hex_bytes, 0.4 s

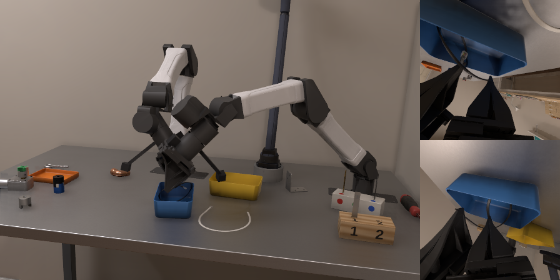R -84 366 1034, 58 75 -33, -7 45 89, 0. L -93 360 978, -69 72 -10, 21 7 -97, 0. Camera 434, 1 23 97, 100 -3 0

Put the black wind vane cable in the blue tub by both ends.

83D7B189C8408047EEFFF83382D8568017E1807FFF
